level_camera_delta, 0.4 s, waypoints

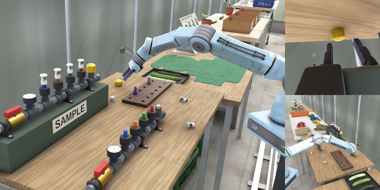R -65 517 1547, -64 77 -8, 12 0 -99, 48. Base. Camera 571, 2 37 93, 100 -5 0

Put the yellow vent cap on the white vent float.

R473534498 B500500500
